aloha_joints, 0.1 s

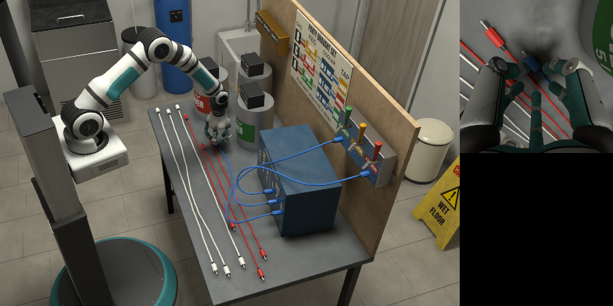R joints -3 52 93 7 33 100, 630 45 61, 2 7 -100, -22 -97 -7, 42, tips 0 -29 147, 27 -9 146, 17 23 147, -17 23 147, -27 -9 146. Torso joints 753. Base. Camera -191 -1344 1452, 39 62 -68, 85 -53 0
[-0.049, 0.913, 1.627, 0.122, 0.581, 1.739, 0.27, 0.000, -0.029, 0.147, 0.027, -0.009, 0.146, 0.017, 0.023, 0.147, -0.017, 0.023, 0.147, -0.027, -0.009, 0.146, 0.753, 0.000, 0.000, 0.000]

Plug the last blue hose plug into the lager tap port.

[-0.072, 0.922, 1.607, 0.118, 0.594, 1.736, 0.27, 0.000, -0.029, 0.147, 0.028, -0.009, 0.146, 0.017, 0.024, 0.147, -0.017, 0.024, 0.147, -0.027, -0.009, 0.147, 0.753, 0.000, 0.000, 0.000]
